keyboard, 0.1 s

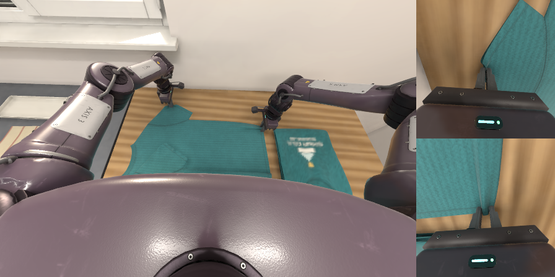R 294 650 378, 0 100 0, 4 0 100, 17. L -219 650 536, 0 100 1, -5 1 -100, 2. Base. Camera 664, 0 90 44, 100 0 0

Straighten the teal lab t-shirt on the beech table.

R> r1 s1 x5 L> z3
